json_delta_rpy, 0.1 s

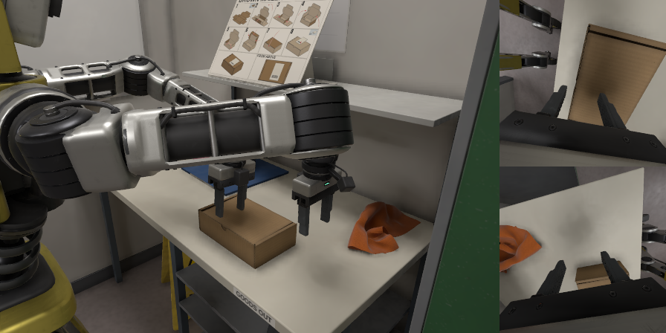R 509 -261 127, 3 0 -100, -100 0 -3, 66. L 429 -59 111, -9 0 -100, 100 0 -9, 58. Base. Camera -61 -666 550, 62 68 -39, 74 -68 0

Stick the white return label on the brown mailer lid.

{"left": {"position": {"x": 7.0, "y": 11.3, "z": -0.1}, "rotation": {"roll": -0.2, "pitch": -2.1, "yaw": -0.2}}}
